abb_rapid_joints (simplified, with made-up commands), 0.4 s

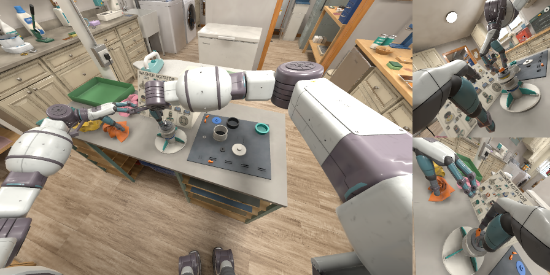R joints 96 17 -96 99 45 -70 75, 680 175 185, 0 0 -100, 95 31 0, 10, tips 22 35 153, 23 77 155, 9 55 83. L joints 40 46 -14 79 117 -69 -75, 717 345 175, 22 -55 -80, -31 74 -60, 119, tips 21 14 152, 30 -130 154, 6 -130 154. Torso joints 532. Base. Head -6 52. Camera 148 -8 701, 61 -7 -79, -11 -99 0
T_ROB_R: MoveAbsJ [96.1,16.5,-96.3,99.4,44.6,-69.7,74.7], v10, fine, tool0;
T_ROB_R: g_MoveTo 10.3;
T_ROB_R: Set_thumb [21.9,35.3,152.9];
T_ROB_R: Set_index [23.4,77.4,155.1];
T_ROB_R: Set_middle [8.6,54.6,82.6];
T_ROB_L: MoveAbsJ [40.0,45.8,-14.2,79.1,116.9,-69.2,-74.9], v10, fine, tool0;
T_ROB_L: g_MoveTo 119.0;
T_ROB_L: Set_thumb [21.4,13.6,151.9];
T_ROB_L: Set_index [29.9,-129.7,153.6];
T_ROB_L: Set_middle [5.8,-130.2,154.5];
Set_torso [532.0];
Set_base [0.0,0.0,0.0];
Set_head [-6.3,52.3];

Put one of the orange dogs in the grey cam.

T_ROB_R: MoveAbsJ [96.0,15.5,-96.7,99.1,43.4,-73.4,80.4], v20, fine, tool0;
T_ROB_R: g_MoveTo 0.0;
T_ROB_R: Set_thumb [22.5,39.8,152.0];
T_ROB_R: Set_index [23.6,73.6,154.1];
T_ROB_R: Set_middle [8.6,54.7,82.9];
T_ROB_L: MoveAbsJ [40.1,45.9,-14.1,79.2,116.9,-69.1,-74.8], v10, fine, tool0;
T_ROB_L: Set_thumb [21.4,13.5,151.9];
T_ROB_L: Set_index [29.9,-129.6,153.6];
T_ROB_L: Set_middle [5.8,-130.1,154.5];
Set_base [0.2,0.1,0.0];
